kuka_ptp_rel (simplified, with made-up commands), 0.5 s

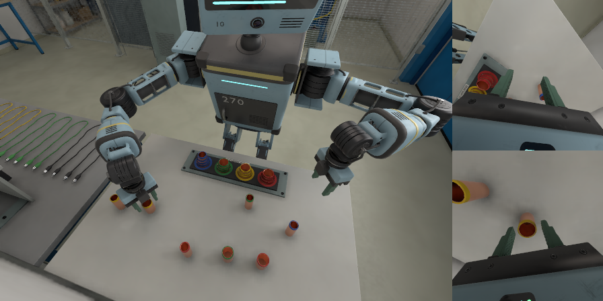R joints 100 37 -83 81 81 -89 -16, 570 -233 57, -1 0 -100, -87 49 1, 54. L joints 114 75 -86 130 94 -93 -6, 368 330 153, 1 -1 -100, 87 49 0, 58. Torso joints 445. Base. Camera 801 143 727, -62 -20 -75, -31 95 0

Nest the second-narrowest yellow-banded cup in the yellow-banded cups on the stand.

R: PTP_REL {A1 0.17, A2 -0.02, A3 0.09, A4 0.34, A5 0.11, A6 -0.29, A7 0.34}
R: GRIP(25.4)
